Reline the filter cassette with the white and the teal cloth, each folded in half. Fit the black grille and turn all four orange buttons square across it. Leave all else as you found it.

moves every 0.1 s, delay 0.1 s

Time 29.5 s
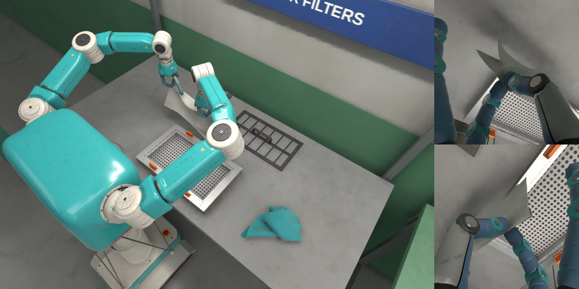C554 R495707439505600505426507434000t500494620i575500622m500506619r424500622e510657366 L454707484505600505574493566000t500505623i575500622m500493622r425500622e379658483

R548500476502493498500 L536501466501493498500
R544502476502493498500 L534502467502493498500
R528509475501495498500 L521509468502495498500
R511516475501497498500 L505516470501497499500
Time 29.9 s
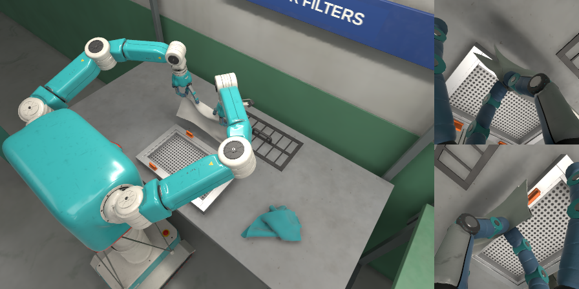C554 R516709429507599508433511426000t500494620i575500622m500506619r424500622e517659352 L470708469507599508567489574000t500505623i575500622m500493622r425500622e393659472

R495519477500498499500 L492519474500498499500
R485520478 L485520477
R481519477 L481519477500500501500
R479517475499500500500 L478518475
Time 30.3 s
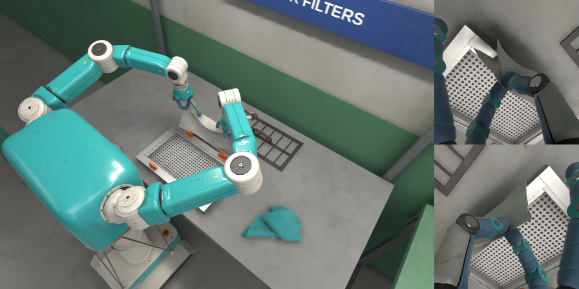C554 R516717419508599509436512424000t500494620i575500622m500506619r424500622e521662342 L469716458508599509564488576000t500505623i575500622m500493622r425500622e394660472

R478516473498500499500e502499484 L478516474501500501500
R477516473 L478516474501500502500e497498502
R478516475498500500500 L478517473500500503500
R479517475497501500500 L479517473499500503500
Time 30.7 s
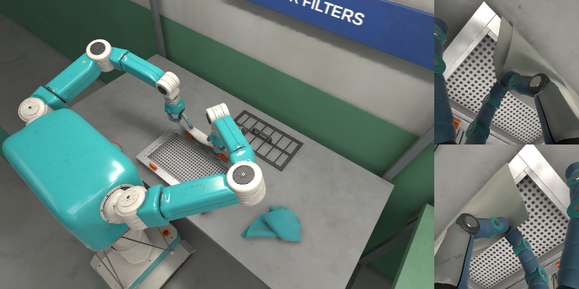C554 R506726406509599507436511424000t500494620i575500622m500506619r424500622e522663333 L458726446505599511564488576000t500505623i575500622m500493622r425500622e392661474

R479519476495501501500 L480519475498500504500
R480519477494500502500 L481519477497500506500
R482520478493500503500 L482520478496500507500
R483520479492500503500 L483520479496499507500
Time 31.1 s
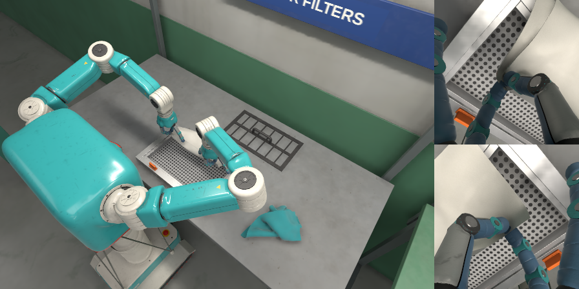C554 R498734397508600501436506424000t500494620i575500622m500506619r424500622e523665332 L451733436500600508565494576000t500505623i575500622m500493622r425500622e393663474

R483520481493500502500 L485520481496499507500
R485519483493500502500 L486520483497500506500
R487519485494500502500 L487519484497500506500
R488519486494500501500 L488519485498500505500
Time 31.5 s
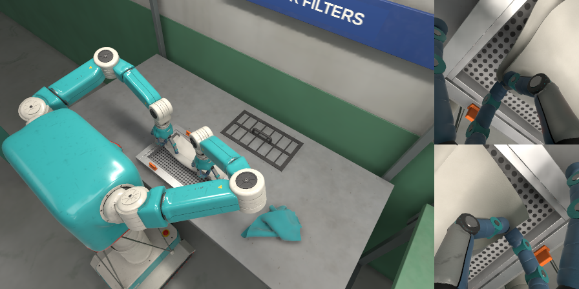C554 R491743389504599490435495424000t500494620i575500622m500506619r424500622e523669333 L444742428490599503564505576000t500505623i575500622m500493622r425500622e396669473

R489517488495500500500 L490517487498500505500
R490515489496500501500 L491515489499500504500
R495508493 L495508494
L498502497500500501500
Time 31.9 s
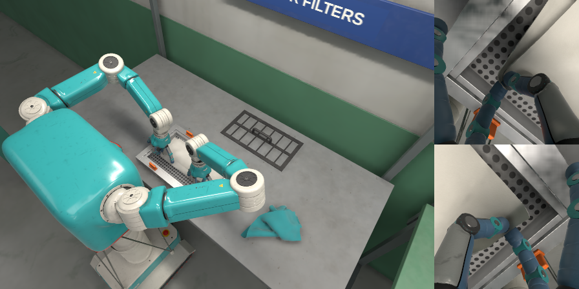C554 R486751383503598482435488425000t500494620i575500622m500506619r424500622e524674336 L439750423482598500564512576000t500505623i575500622m500493622r425500622e399675471

hold
hold
hold
hold
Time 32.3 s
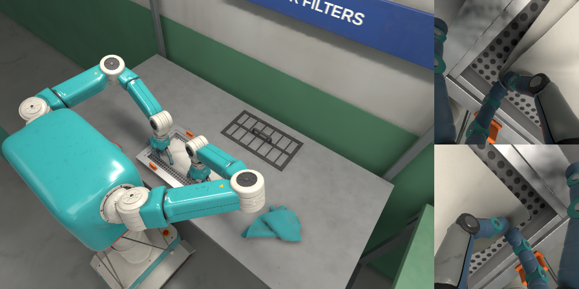C554 R486751383502598482435488425000t500494620i575500622m500506619r424500622e524674336 L439751422481598500563512576000t500505623i575500622m500493622r425500622e399675471

hold
R499499500m500485490
Rt500503497i506500497m500492494r495500497 Lt500491493i506500497m500514490r495500498
Rt500492501i514500492m500506501r487500493 Lt500506498i513500493m500497498r488500494
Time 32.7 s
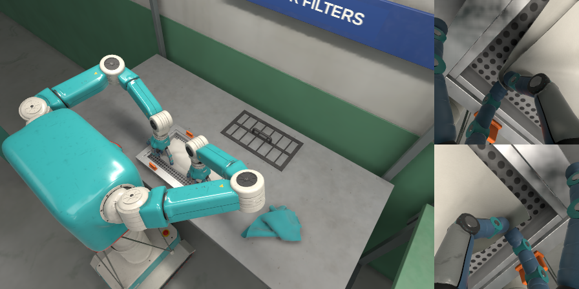C554 R486751383502598482435488425000t500494620i575500622m500506619r424500622e524674336 L439751422481598500563512576000t500505623i575500622m500493622r425500622e399675471

Rt500484503i515500491m500517504r485500491 Lt500517500i515500491m500485501r482500489
Rt500483504i511500493m500519505 Lt500518501i513500492m500482502r485500490
Rt500489502i510500492m500514503r490500492 Li510500493r490500492
Rt500496501 Li507500494m500493501r496500496
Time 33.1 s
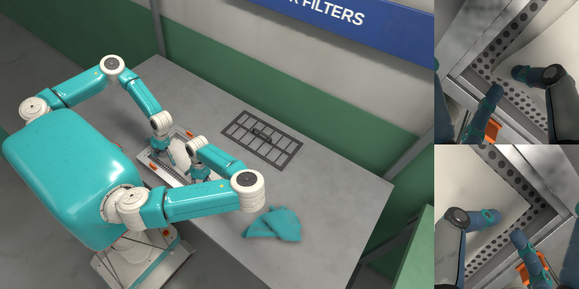C554 R486752383502598482435488425024t500480622i589500614m500517622r411500614e524675336 L439751422481598500563512576023t500519623i590500614m500483622r408500613e399675471

Rm500502500 Lt500501500r497500497
R499496499 L500496500i502500498
R499485499e499489498 L500485500
R500472501500501499500e498481497 L499472500500499499500
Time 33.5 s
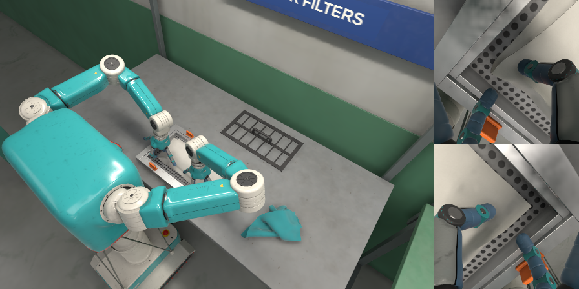C554 R486751383502598482435488425035t500476623i596500609m500524623r405500609e524674336 L439751422481598500563512576034t500524623i596500609m500476623r406500611e399675471

R501462509501504499500 L499463506500495499500
R502457519502507500500 L501462515501491498500
R503463533504511500500 L502471527502484496500
R504472544505515499500 L502482534502479495500
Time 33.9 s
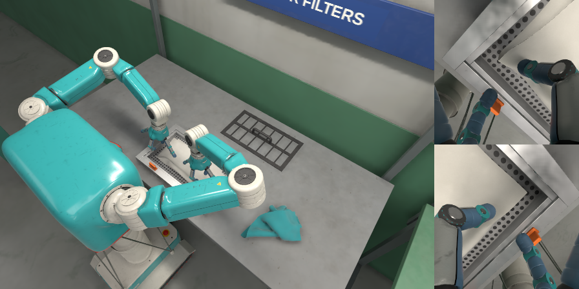C554 R487737387502599484431490428035t500476623i596500608m500524623r404500609e522666336 L439737425483599499558511581034t500524623i596500608m500476623r406500611e395667473

R505473547505516499500 L503484537502478495500
R505470545505516500500 L503481536502479495500
R504466542506515499500 L503475533502480495500
R503463539505514499500 L503471530502481496500
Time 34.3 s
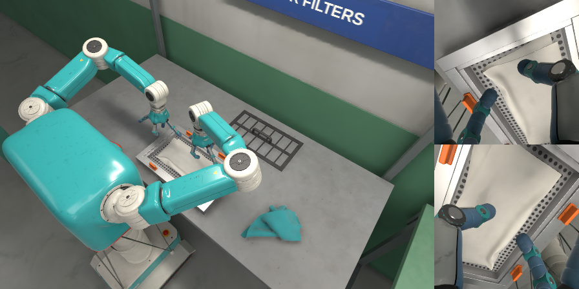C554 R489723409499600491415495448035t500476623i596500608m500524623r404500609e518660349 L441728443492600498527504596034t500524623i596500608m500476623r406500611e382660481

R503461537505513499500e487482520 L502469529502482496500
R504461534505512499500 L502470527502483496500
R503468528504510499500 L502474522502487497500
R501477520502507500500 L501481515501491498500
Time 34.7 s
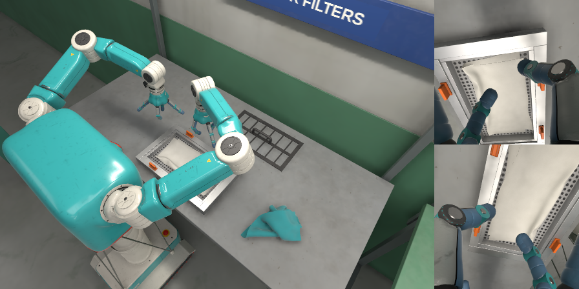C554 R490708424500600498407499463035t500476623i596500608m500524623r404500609e514655356 L442717454498600499503501600034t500524623i596500608m500476623r406500611e376655483

R501487510 L500490507500495499500
R500495502501501500500 L500496502
hold
hold
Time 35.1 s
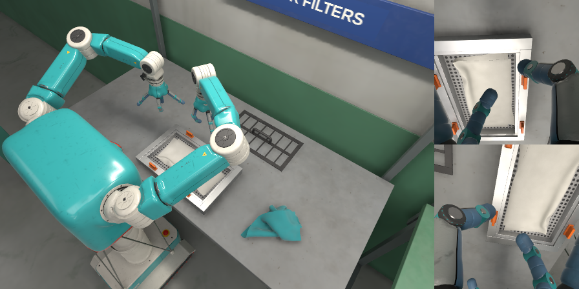C554 R491702429500600500405500469035t500476623i596500608m500524623r404500609e511653360 L443713458500600499495501600034t500524623i596500608m500476623r406500611e374653483

hold
hold
B499500498
B494500490
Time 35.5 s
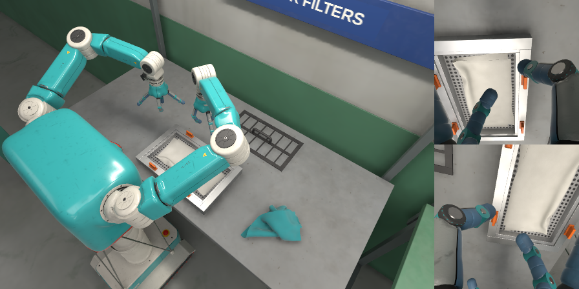C554 R491703429500600500405500469035t500476623i596500608m500524623r404500609e511653359 L443713458500600500495500600034t500524623i596500608m500476623r406500611e374653483

B488500478
B482500465
R499497497 B476500455
L500498499 B470499443
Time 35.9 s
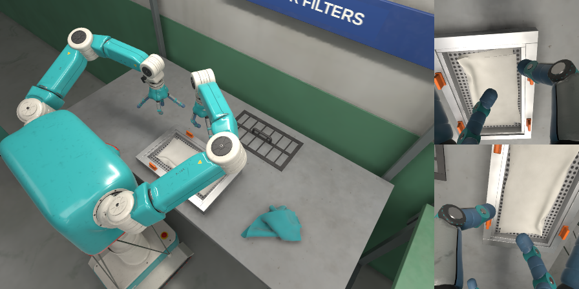C554 R490703421500600500404500473035t500476623i596500608m500524623r404500609e507653350 L444713453500600500499500600034t500524623i596500608m500476623r406500611e376653480

B466498432
R499499498 B462498420
L500499499 B458497408
L500499498 B456496400
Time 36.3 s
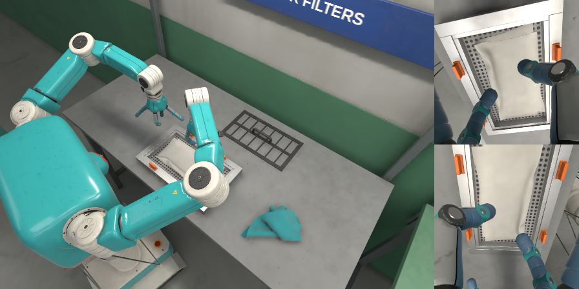C554 R486703397500600500401500487035t500476623i596500608m500524623r404500609e493653325 L444713435500600500513500599034t500524623i596500608m500476623r406500611e381653472

B456495397
R500499500 B456493395
L500499500 B457492394
B459490398
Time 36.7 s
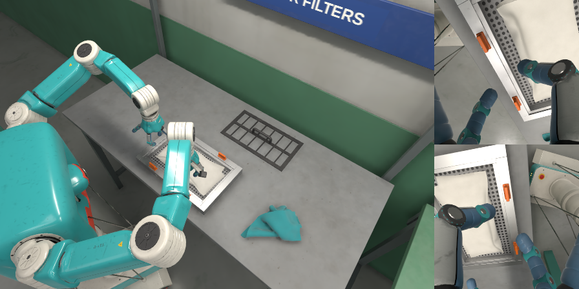C554 R475703363500600500400500509035t500476623i596500608m500524623r404500609e467653290 L443713408500600500535500594034t500524623i596500608m500476623r406500611e390653458

B462488403
B465486408
B470485414
B474483422
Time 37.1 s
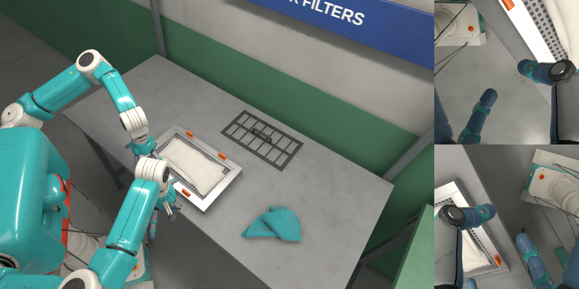C554 R460703334500600500404500529035t500476623i596500608m500524623r404500609e437653265 L438712385500600500553500585034t500524623i596500608m500476623r406500611e396653445

B479482432
B485480443
R500499501 L500499501 B491479454
R501499501 L501500501 B498478465
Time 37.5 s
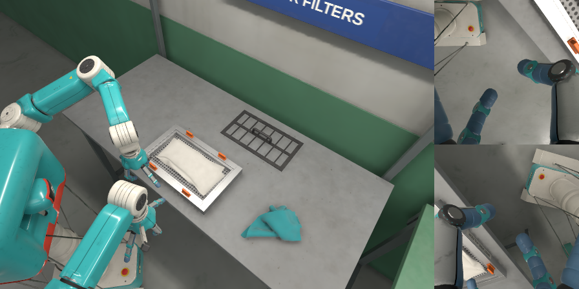C554 R449702318500600500409500541035t500476623i596500608m500524623r404500609e418653253 L433712372500600500563500578034t500524623i596500608m500476623r406500611e399653437

B506477474
B517476486
R502500501 L501499501 B527475494
B537475486
